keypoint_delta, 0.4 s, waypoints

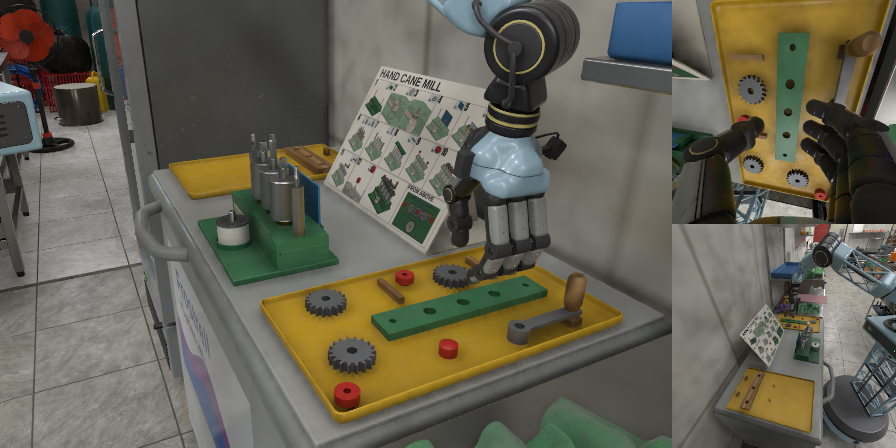R 192 325 672, -8 98 16, 41 18 -90, 53, tips 0 -39 176, 30 37 178, 0 37 178, -30 37 178. Base. Camera 1286, 0 39 92, 100 0 0

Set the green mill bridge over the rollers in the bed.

R499568500499501504503502496t500500500i500500500m500501500r500500500 B500500500
